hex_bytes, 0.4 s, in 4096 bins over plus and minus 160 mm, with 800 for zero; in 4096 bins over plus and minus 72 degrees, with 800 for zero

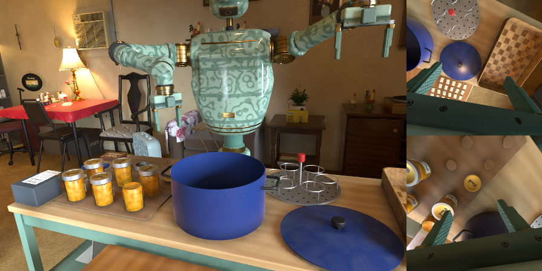R -146 263 1052, 1 100 0, 84 -1 54, 80. L 439 28 826, 0 100 0, 97 0 -23, 110. Base. Camera 1282, -1 28 96, 100 5 0

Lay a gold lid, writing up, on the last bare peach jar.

8017F6A6680080080046B7EA7FDA6D800800800000800800800
